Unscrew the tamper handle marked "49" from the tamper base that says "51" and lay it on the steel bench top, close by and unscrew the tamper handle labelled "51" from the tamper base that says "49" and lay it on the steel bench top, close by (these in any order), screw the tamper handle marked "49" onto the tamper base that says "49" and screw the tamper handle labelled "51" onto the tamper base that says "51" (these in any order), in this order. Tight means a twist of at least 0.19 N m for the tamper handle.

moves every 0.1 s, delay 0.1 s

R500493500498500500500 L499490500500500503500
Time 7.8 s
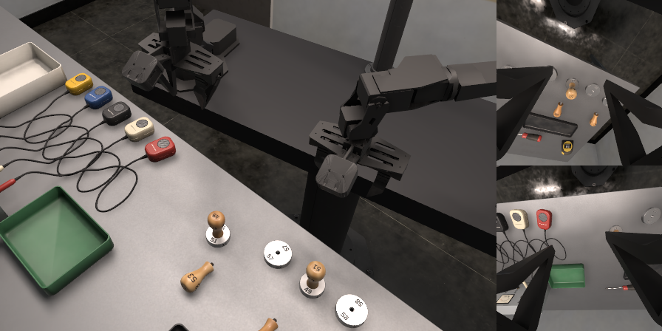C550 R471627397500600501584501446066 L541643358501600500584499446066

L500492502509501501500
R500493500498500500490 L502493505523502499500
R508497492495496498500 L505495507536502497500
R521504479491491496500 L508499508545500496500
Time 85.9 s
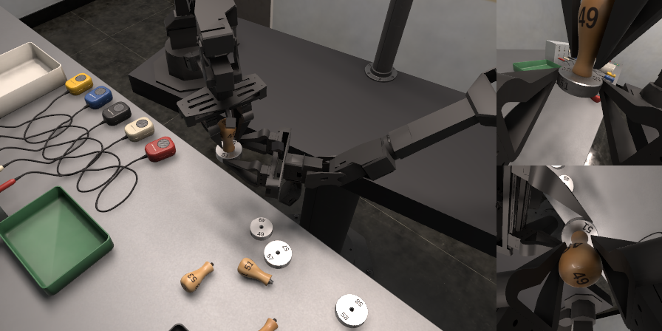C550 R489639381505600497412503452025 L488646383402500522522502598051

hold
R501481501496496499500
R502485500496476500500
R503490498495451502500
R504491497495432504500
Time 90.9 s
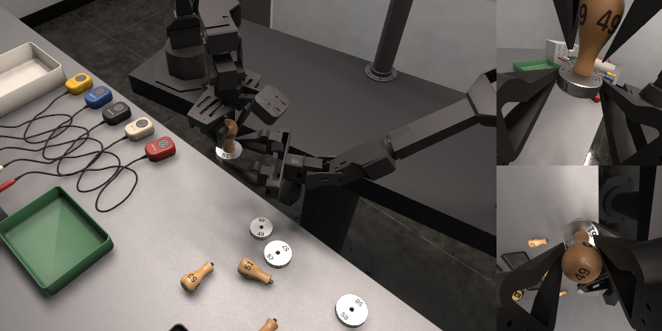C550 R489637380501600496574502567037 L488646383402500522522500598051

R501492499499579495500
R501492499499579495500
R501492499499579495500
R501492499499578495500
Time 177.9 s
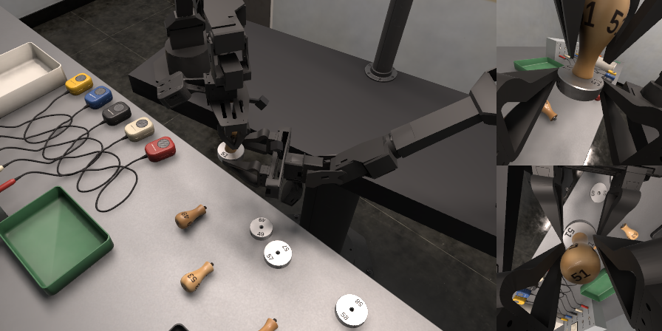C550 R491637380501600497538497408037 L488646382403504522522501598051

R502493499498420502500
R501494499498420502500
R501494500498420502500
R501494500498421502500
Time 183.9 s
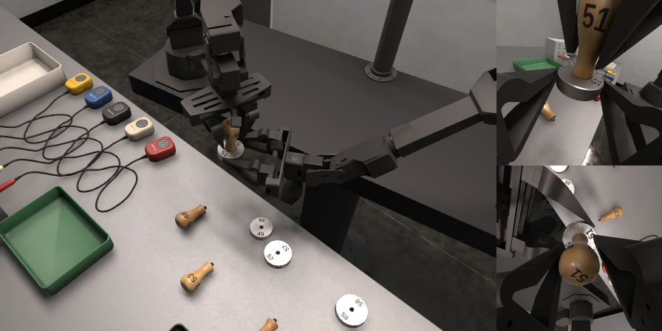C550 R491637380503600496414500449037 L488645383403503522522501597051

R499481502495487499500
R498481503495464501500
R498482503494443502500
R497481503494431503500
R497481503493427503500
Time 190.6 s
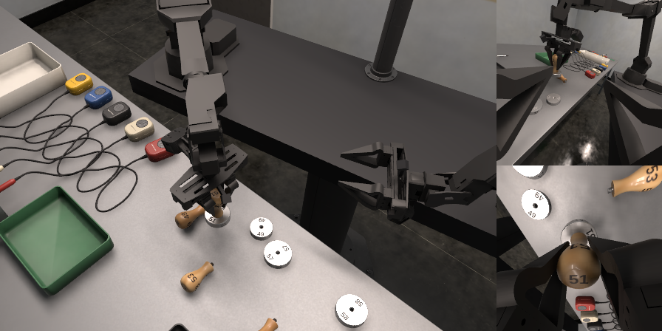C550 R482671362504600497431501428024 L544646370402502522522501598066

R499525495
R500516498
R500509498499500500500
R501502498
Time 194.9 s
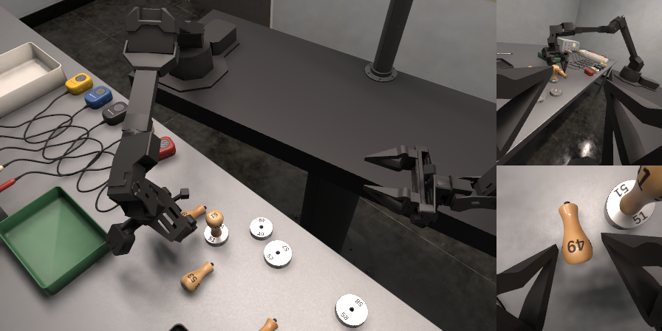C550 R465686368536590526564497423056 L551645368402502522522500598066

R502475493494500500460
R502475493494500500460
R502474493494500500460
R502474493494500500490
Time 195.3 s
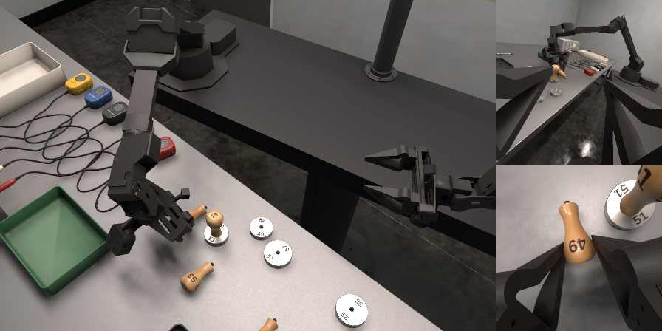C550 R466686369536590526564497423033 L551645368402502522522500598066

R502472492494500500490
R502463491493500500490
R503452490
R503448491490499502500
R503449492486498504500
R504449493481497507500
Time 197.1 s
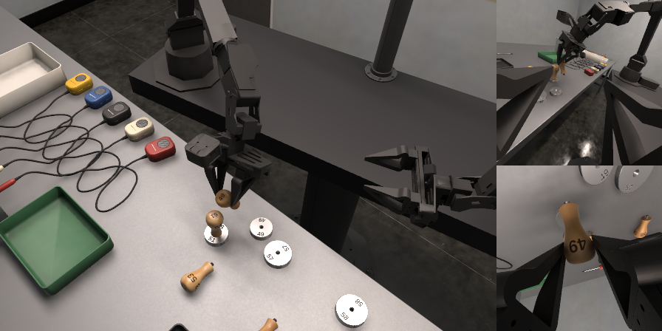C550 R491662364477584450581487443033 L551645368402502522522500598066

R546504492475494526500
R534506493479495521500
R523506494485496515500
R514503494490497509500
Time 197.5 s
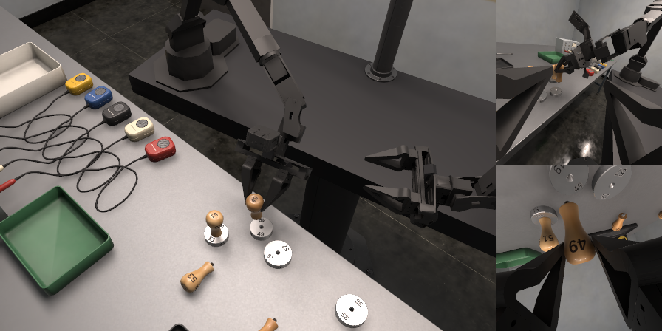C550 R502665362462564433585495448033 L551645368402502522522500598066

R509500495
hold
R505494496497500501500
hold
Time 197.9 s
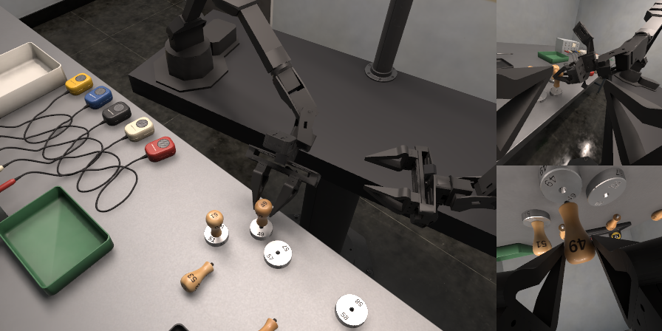C550 R505668362459556428587499450033 L551645368402502522522500598066

hold
R500491498497500497500
R497492500496500496500
R495499501
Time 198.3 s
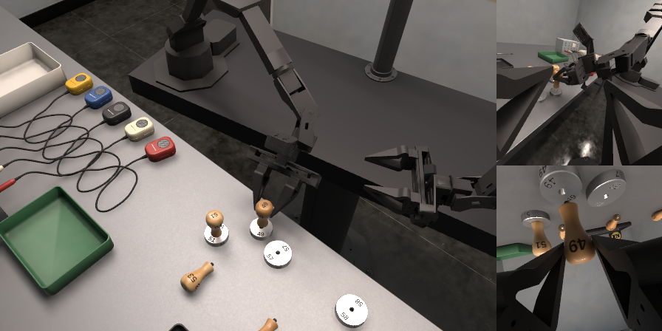C550 R506669362458555428586499450033 L551645368402502522522500598066

R495503502498499497500
R497500500
hold
hold
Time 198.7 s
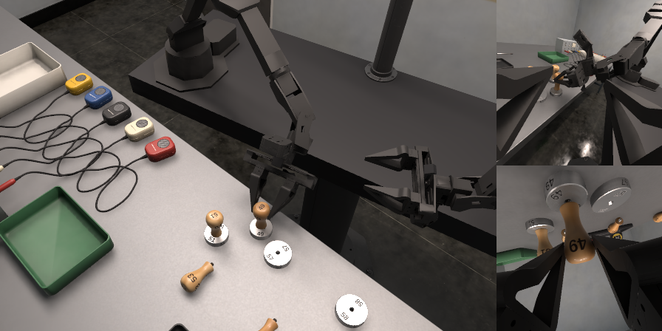C550 R504672363460556427587497450034 L551645368402501522522500598066

R501492498498500500500
R502492498498500501500
R501495500499500502500
R500499502500500502500
R500500502
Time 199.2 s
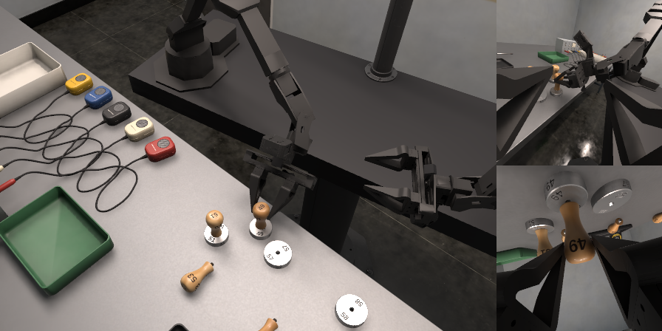C550 R504672363460555427587498450033 L551645368402501522522500598066

hold
hold
R501491499499500500523
R501484497497500499500
R501482496
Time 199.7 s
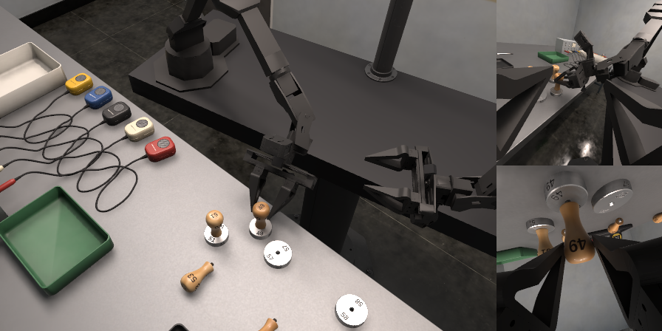C550 R504672363460555427587498450048 L551645368402501522522500598066

R502480495498499499500
R503475494506493501500
R504471493516487503500
R503467492526480504500
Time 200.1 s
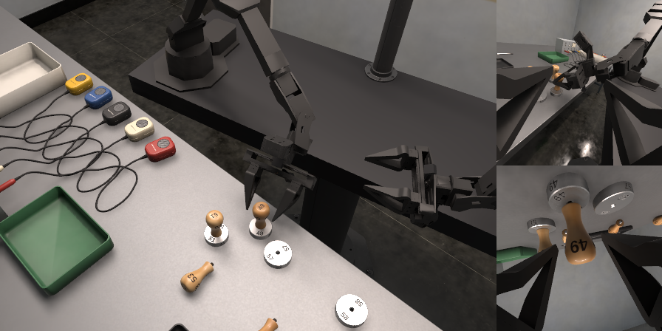C550 R504673364460558429589505454056 L551645368402501522522500598066

R502466492531475503500
R502477493535471502500
R504488495537469501500
R504490496537466499500
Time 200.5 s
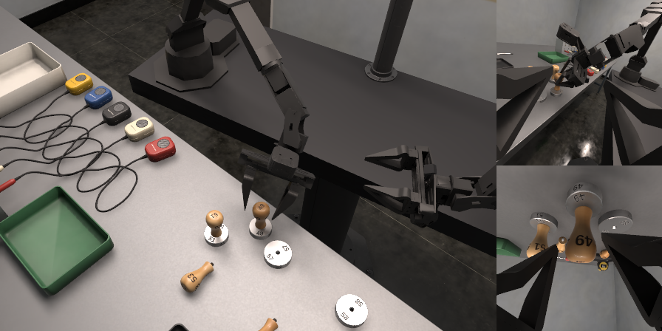C550 R504672363469577445595525482056 L551645368402501522522500598066

R503493498536464497500
R502496499535462494500
R502493499533462491500
R502492499527467489500
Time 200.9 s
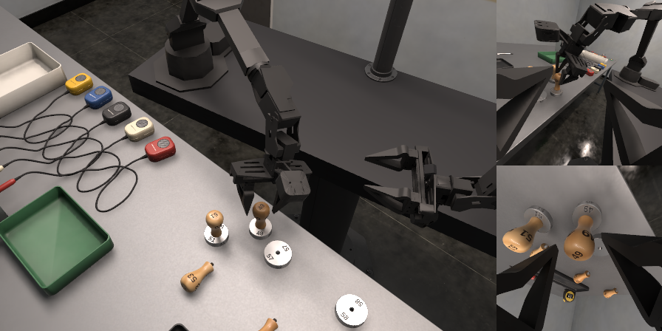C550 R505672364488596476591520537056 L551645368402501522522500598066

R502491499520474490500
R502492498512484492500
hold
hold
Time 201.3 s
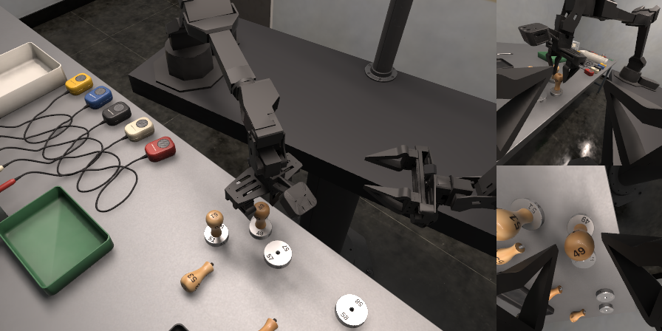C550 R505671364501600497577501563056 L551645368402501522522500598066

hold
R500492497499500499460
R500492497499500499460
R500492497498500499460
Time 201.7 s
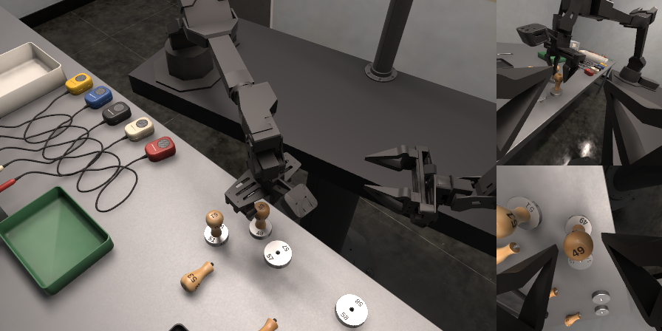C550 R505671364502600499577499564039 L551645368402501522522500598066

R500493497498500499490
R500493497498500499490
R500498499499500500490
R499502502500504501500
R499503502501523501500
R500503502501546500500
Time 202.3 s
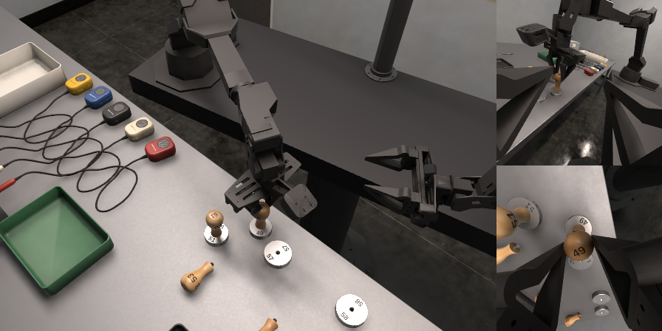C550 R505671364502600499578499563033 L551645368402501522522500598066

R500503501501563500500
R500503501501571500500
R500504501502573499500
R500504501502573499500
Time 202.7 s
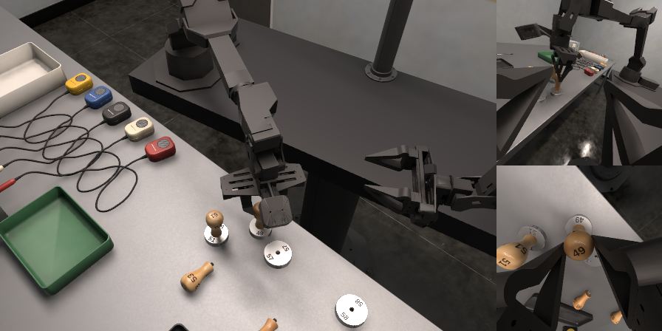C550 R505672364501600499600499500033 L551645368402501522522500598066

R501504502502573499500
R501504502502573499500
R501504502502573499500
R500504502502574499500
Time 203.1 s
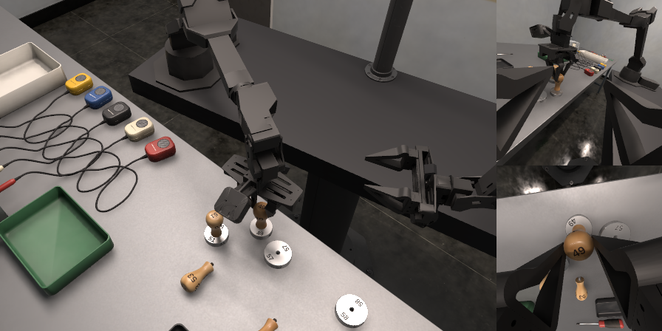C550 R505672364502600499569498427033 L551645368402501522522500598066

R500504502502574499500
R500504501501574499500
R501504501501573499500
R501504501501570499500
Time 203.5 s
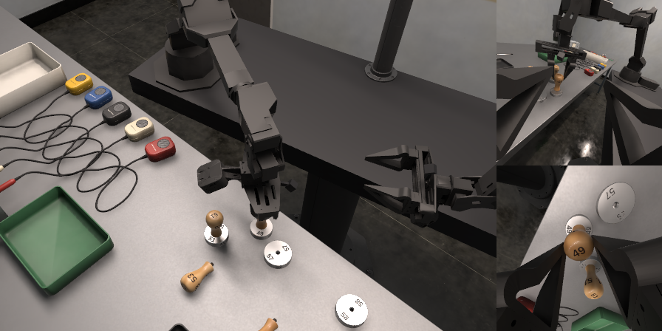C550 R505672364501600499503499400033 L551645368402501522522500598066

R501504500501550500500
R501504500501529500500
hold
hold
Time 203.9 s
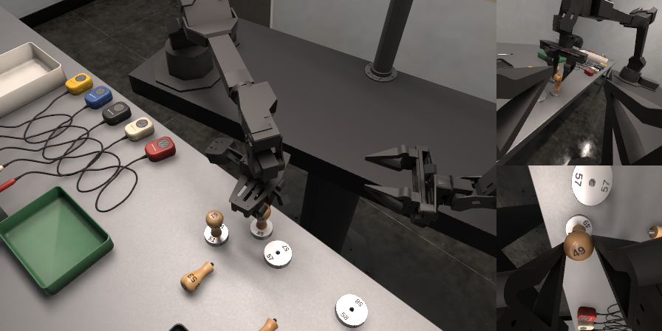C550 R505672364502600499444500417033 L551645368402501522522500598066

R502481498497500499500
R503460497494497498500
R502446497493486498500
R502435496492472498500
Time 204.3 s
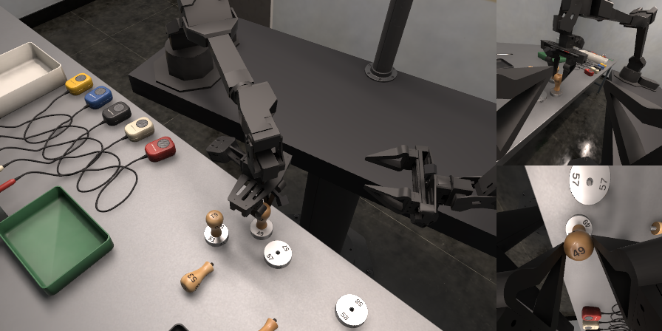C550 R505672365501600499442500418033 L551645368402501522522500598066

R501430495490456498500
R499434496490445498500
R496443500491439499500
R494449503493436500500
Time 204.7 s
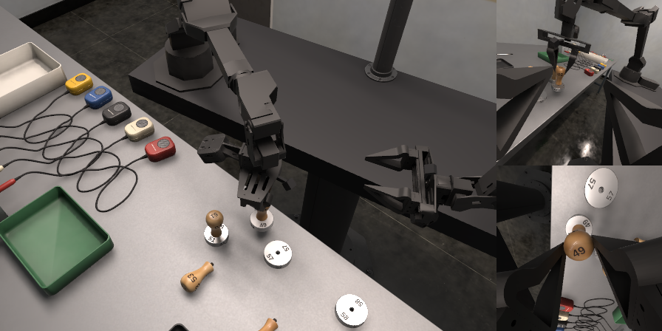C550 R505663365502600499479499402033 L551645368402501522522500598066

R492450505493435500500
R491451507493433500500
R491451508493433500500
R492451508492432500500
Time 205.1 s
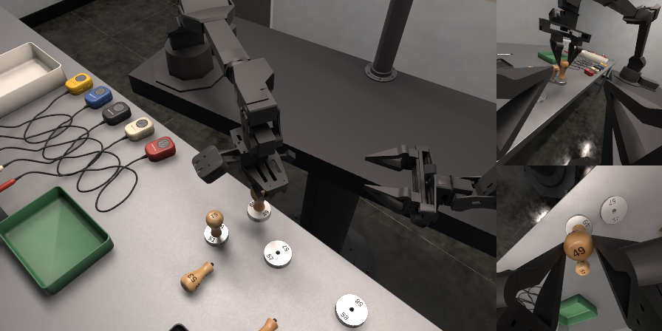C550 R503657367502600499558499419033 L551645368402501522522500598066

R492452509492432500500
R492452509492432500500
R491453510493432500500
R490454510493432500500
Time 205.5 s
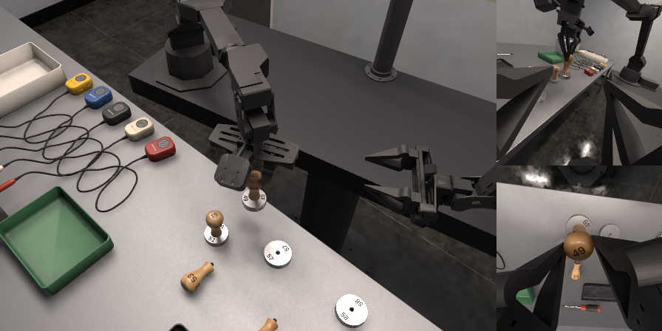C550 R501652369502600499596498472033 L551645368402501522522500598066

R490455510493431500500
R491455510492432500500
R491455511492432500500
R491455511492432500500 L497489500
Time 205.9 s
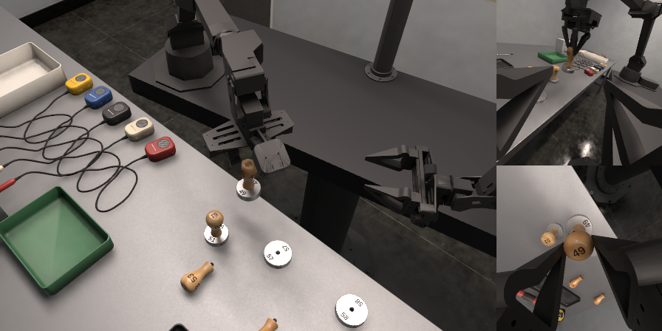C550 R498647372502600499583499556033 L551645368402501522522500598066

R490455511493432500500 L485491502499500503500
R490456511493432500500 L469493506499500502500
R490457511493432500500 L453496510
R490457512492431500500 L443500513
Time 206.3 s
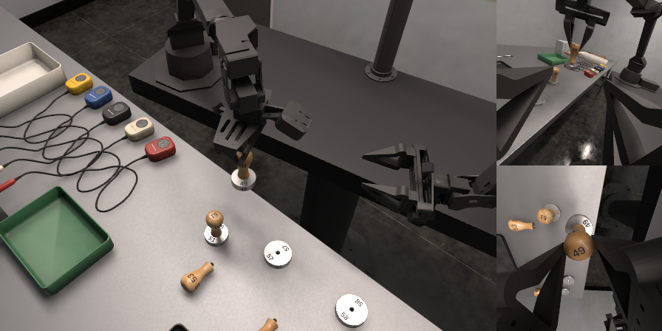C550 R496641375502600499521500598033 L546644369402500522522500598066

R490457512492431500500 L439500513
R491458512492431500500 L438499513
R490458512493432500500 L437497515
R490459513493432501500 L437495517
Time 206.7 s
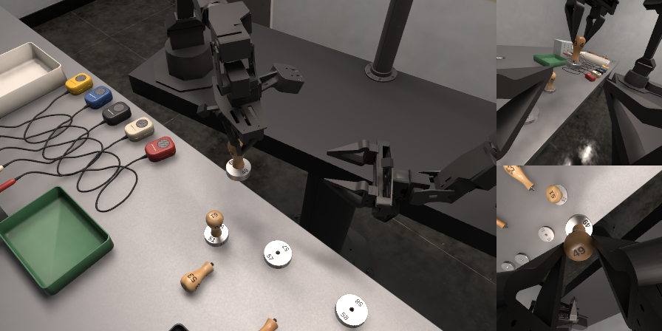C550 R494637377503600499455502589033 L531645372402501522522501598066

R489459513493434501500 L435493519501500501500
R488459513492437500500 L436493518
R489462512493447500500 L442493516
R491465510493459500500 L453493512
